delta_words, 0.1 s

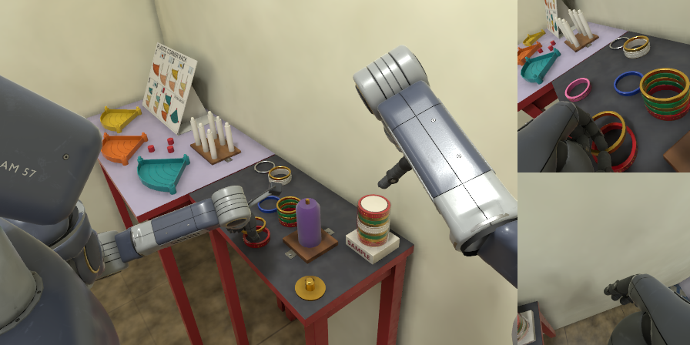R 214 399 507, -15 93 34, 96 21 -16, 96, tips 15 -12 123, 21 106 124, 4 106 125, -13 107 122, -28 104 102. L -93 685 750, 23 97 8, 36 0 -93, 0, tips 17 -37 106, 19 -52 108, 7 -45 63, -10 -43 56, -22 -42 51. Base. Camera 718, -7 55 83, 99 12 0

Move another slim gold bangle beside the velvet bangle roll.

R right 0 L right 4 down 6 near 6 tipaway 3 tipleft 1t501494497i501506496m500500500r500500500l500500500 B500500500
